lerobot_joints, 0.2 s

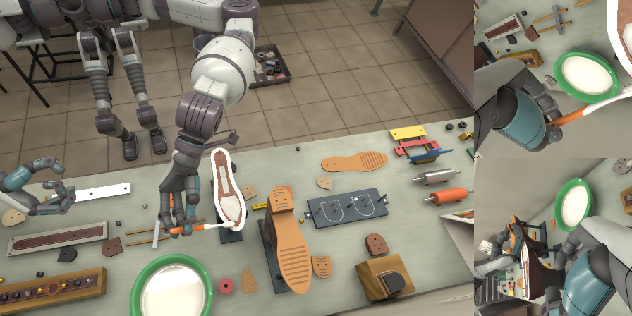R joints 116 43 -66 91 119 -47 82, 841 0 299, -25 97 -1, 78 19 -59, 16, tips 24 33 133, 26 84 136, 9 54 93. L joints 140 44 -93 76 105 -48 -130, 1021 233 283, 96 -11 -27, 28 66 70, 4, tips 20 -45 153, 31 -68 153, 6 -70 156. Torso joints 279. Base. Camera 1229 276 909, -48 16 -86, 27 96 3
{"right_j1.pos": 115.8, "right_j2.pos": 43.1, "right_j3.pos": -66.3, "right_j4.pos": 90.6, "right_j5.pos": 119.3, "right_j6.pos": -47.1, "right_j7.pos": 81.7, "right_grip.pos": 13, "right_thumb_x.pos": 24.0, "right_thumb_y.pos": 32.8, "right_thumb_z.pos": 133.3, "right_index_x.pos": 26.0, "right_index_y.pos": 83.9, "right_index_z.pos": 135.6, "right_middle_x.pos": 8.6, "right_middle_y.pos": 54.5, "right_middle_z.pos": 93.0, "left_j1.pos": 139.8, "left_j2.pos": 44.5, "left_j3.pos": -93.3, "left_j4.pos": 76.5, "left_j5.pos": 105.2, "left_j6.pos": -48.2, "left_j7.pos": -130.2, "left_grip.pos": 3, "left_thumb_x.pos": 20.1, "left_thumb_y.pos": -45.0, "left_thumb_z.pos": 153.4, "left_index_x.pos": 30.9, "left_index_y.pos": -67.7, "left_index_z.pos": 153.5, "left_middle_x.pos": 5.9, "left_middle_y.pos": -70.4, "left_middle_z.pos": 156.0, "t1.pos": 279.1, "forward.pos": 0.0, "left.pos": 0.0, "turn_left.pos": 0.0}

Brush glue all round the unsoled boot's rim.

{"right_j1.pos": 115.8, "right_j2.pos": 43.0, "right_j3.pos": -66.3, "right_j4.pos": 90.5, "right_j5.pos": 119.3, "right_j6.pos": -47.1, "right_j7.pos": 81.7, "right_grip.pos": 14, "right_thumb_x.pos": 24.2, "right_thumb_y.pos": 32.2, "right_thumb_z.pos": 133.3, "right_index_x.pos": 26.1, "right_index_y.pos": 83.9, "right_index_z.pos": 135.5, "right_middle_x.pos": 8.6, "right_middle_y.pos": 54.5, "right_middle_z.pos": 93.1, "left_j1.pos": 139.8, "left_j2.pos": 44.6, "left_j3.pos": -93.3, "left_j4.pos": 76.9, "left_j5.pos": 105.0, "left_j6.pos": -48.2, "left_j7.pos": -129.7, "left_grip.pos": 0, "left_thumb_x.pos": 23.5, "left_thumb_y.pos": -71.9, "left_thumb_z.pos": 142.9, "left_index_x.pos": 29.6, "left_index_y.pos": -53.7, "left_index_z.pos": 147.5, "left_middle_x.pos": 6.1, "left_middle_y.pos": -59.9, "left_middle_z.pos": 151.7, "t1.pos": 279.1, "forward.pos": 0.0, "left.pos": 0.2, "turn_left.pos": 0.0}
